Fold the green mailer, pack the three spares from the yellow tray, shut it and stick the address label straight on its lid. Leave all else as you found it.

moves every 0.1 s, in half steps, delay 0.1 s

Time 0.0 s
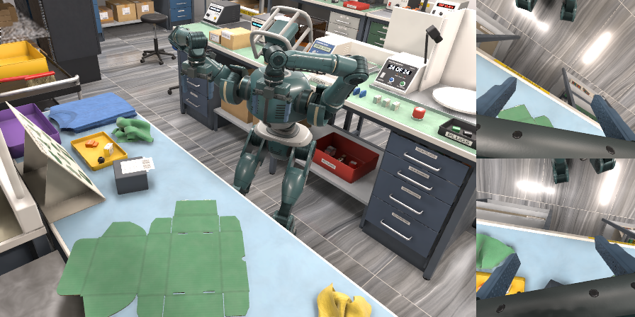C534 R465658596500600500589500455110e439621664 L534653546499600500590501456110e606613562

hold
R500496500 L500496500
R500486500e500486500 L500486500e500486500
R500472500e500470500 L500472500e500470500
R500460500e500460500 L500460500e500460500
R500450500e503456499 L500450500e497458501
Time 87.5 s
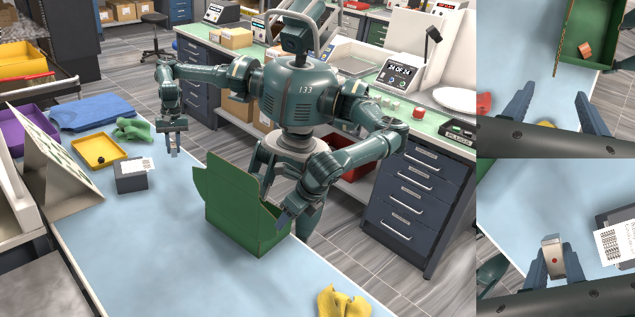C534 R455685527505598480404500473022e430640606 L539666426475594523568500573060e607622464

R612498435498484499500
R610498430498484499500
R606498424500482500500
R600498417500482500500
R597496414500482500500e543498371
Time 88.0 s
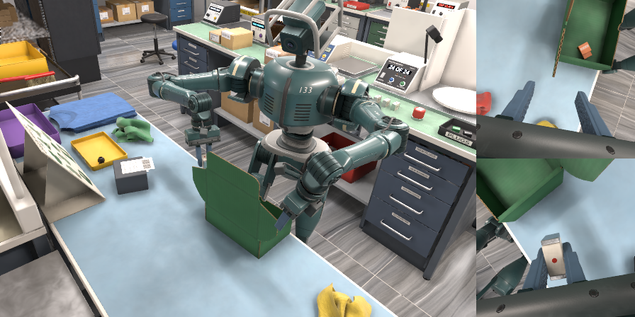C534 R484685508508598482409500458022e432644571 L539666426475594523568500573060e607622464

R598496412498484499500e555494378
R596498411498484499500e565494386
R596502411498482499500
R590510415498482499500
R573542430498486499500
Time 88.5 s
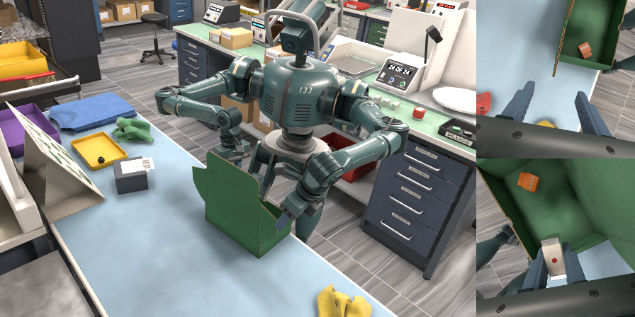C534 R510685484511598483417500444022e450643541 L539667426475594523568500573060e606623464

R552580450500490500500
R526610472
R506620490
R496600500
R495568502498500499500
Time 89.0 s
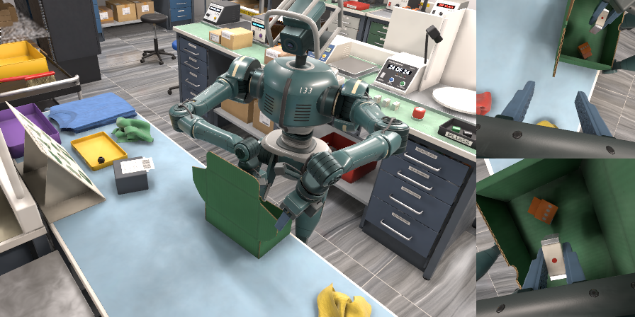C534 R519711475512598484420500439022e458655536 L539666426475594523568500573060e607623464

R497534501
hold
hold
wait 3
R498498499
hold
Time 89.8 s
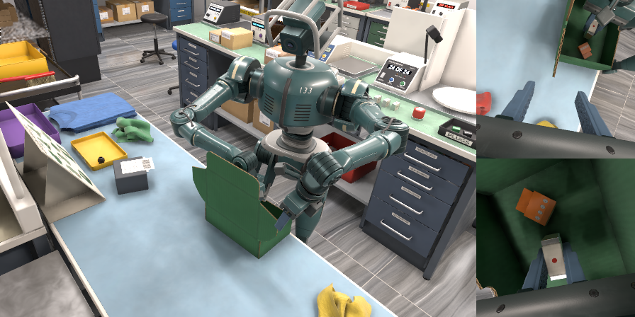C534 R519715475513598483420500439022e458657537 L539666426475594523568500573060e607623464

hold
hold
R500500500500500500514
hold
hold
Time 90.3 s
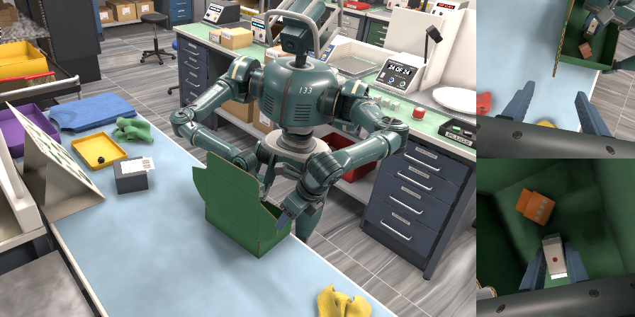C534 R519715475513598483420500440036e458657537 L539666426475594523568500573060e607623464

hold
R500472500
R500420500
R493384508
R480378522502498501500
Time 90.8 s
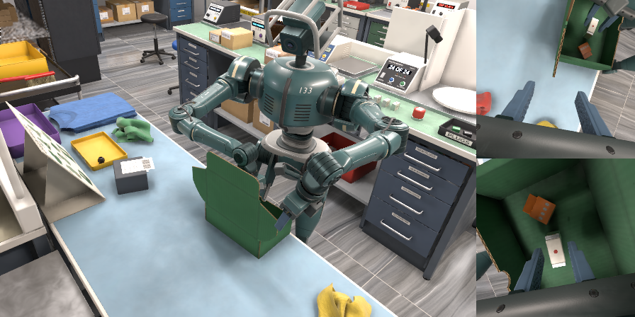C534 R518701476512598483420500440036e456650536 L539666426475594523568500573060e607623464

R455406542506498502500
R428446566507498505500
R411480583508496507500
R404494589508496507500
R404500589509496506500
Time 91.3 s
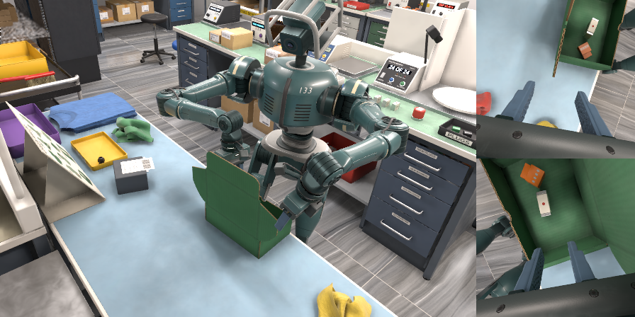C534 R500687493508599488422499437036e442643551 L539666426475594523568500573060e606623464

R404502589509496506500
R401502587508496507511
R396502581508496507500
R389502572510496506500e470486608
R384502559510496506500
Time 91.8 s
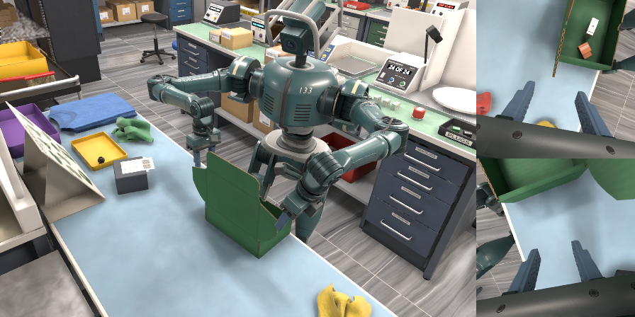C534 R473687515503600495424499434047e430641580 L539666426475594523568500573060e607623464

R380500551509496506500
R378500546508496507500
R377500544508496507500
R377500544506496507500
R377500544506496507500
